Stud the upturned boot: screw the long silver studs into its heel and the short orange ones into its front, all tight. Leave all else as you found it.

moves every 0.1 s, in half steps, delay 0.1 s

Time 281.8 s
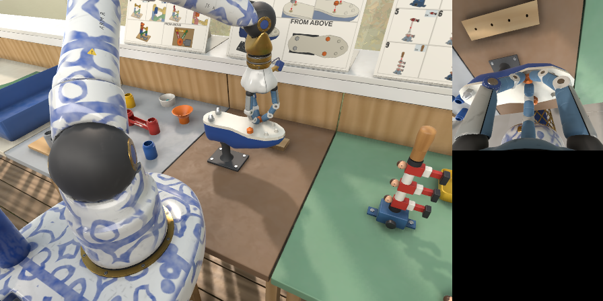C538 R513604416501600501529501404012t500487646i514504646m490509646e442509392

R500500500500500500500i478496488m512482489
hold
hold
Rt501514493i477497488m511481489
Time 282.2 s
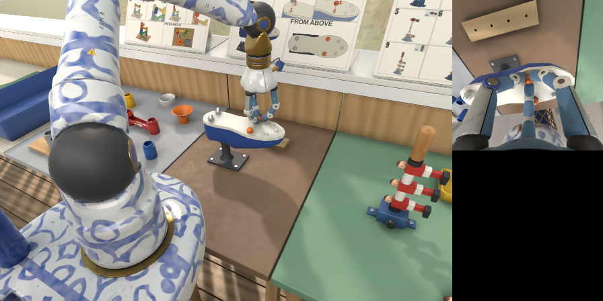C538 R513604416501600501529501404012t500487646i514505646m490509646e442509391

hold
Rt501514493i478495488m512483489
R500498500500498500500t500507497i489498496m506493496
R500496500500492500500t500499500i500499500m500501500
R500488500500486500500i501500500m499500500
R501476499500480500500t500501500i499499500m500499500
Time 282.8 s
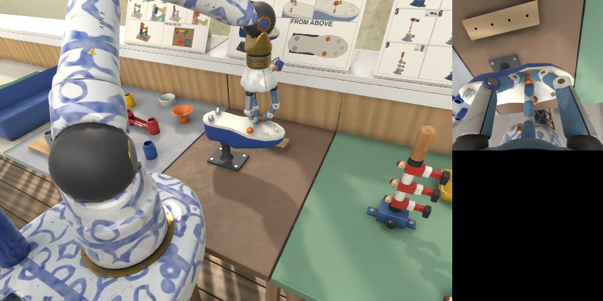C538 R513604416501600501533501406014t500485647i515505647m490510646e442508391

R501458496500478500500t500500499i499500499m500499499
R503446491500480500500t500495500i503504500m495502500
R505436480500462500500t500489500i509507500m489504500
R511426463500430500500t500484501i513510501m485506501e511448449
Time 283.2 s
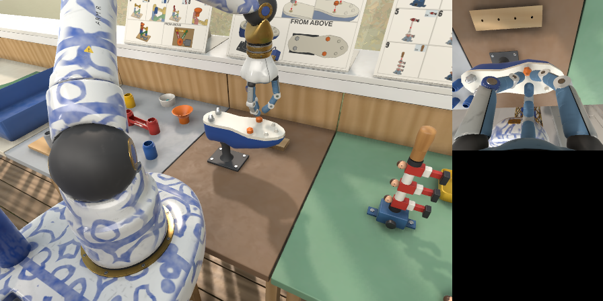C538 R513594415501600501549501413018t500483646i515507646m487510646e442501385

R519428449500408500500t500482501i516511501m483508501e519442438
R522438440500400500500t500487500i512508500m487507501e528444432
R528448435499396499500
R533456429499396499500m496502500
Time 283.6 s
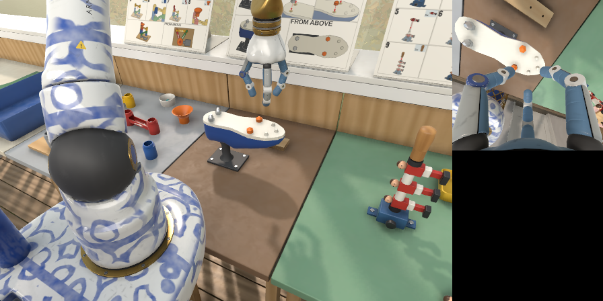C538 R517580404500600502593501464056t500464647i531518647m470518647e448489370

R539464432500404500500t500499500i501501500
R542474437500418500500
R538484450499444499500
R529492467499472499500
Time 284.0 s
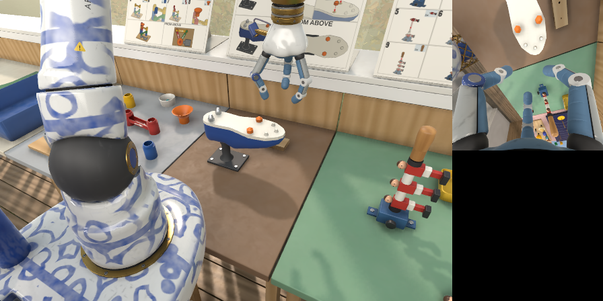C538 R525573390499600501596501529060t500463647i533519647m467519647e455483359

R520498483
R508500494500498500500
hold
hold
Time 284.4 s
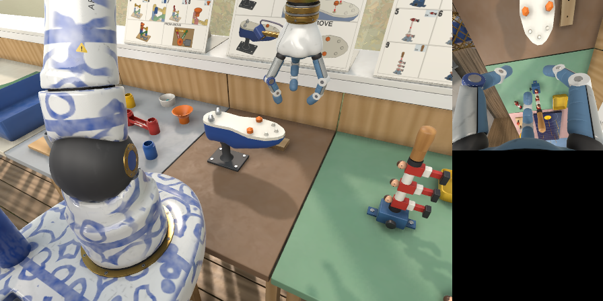C538 R529572386499600501593500536060t500463647i533519647m467519647e457483359

hold
hold
hold
hold
